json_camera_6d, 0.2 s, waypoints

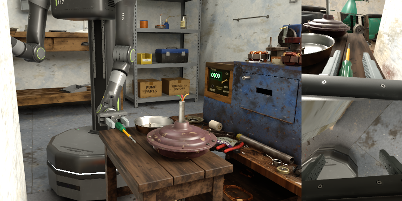R -678 -85 1135, 0 98 21, -93 -8 36, 110. L -116 88 1012, 40 19 -90, -92 8 -39, 44. Camera 778, 0 -98 -21
{"right": {"position": [-0.678, -0.085, 1.135], "rotation": [-0.373, 0.194, -0.907, -0.928, -0.082, 0.364], "gripper": 0.110}, "left": {"position": [-0.116, 0.088, 1.012], "rotation": [0.004, -0.980, -0.200, -0.917, 0.076, -0.391], "gripper": 0.044}}

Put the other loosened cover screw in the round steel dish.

{"right": {"position": [-0.679, -0.085, 1.135], "rotation": [-0.373, 0.194, -0.907, -0.928, -0.082, 0.364], "gripper": 0.110}, "left": {"position": [-0.100, 0.055, 1.008], "rotation": [0.066, -0.974, -0.216, -0.893, 0.039, -0.448], "gripper": 0.044}}
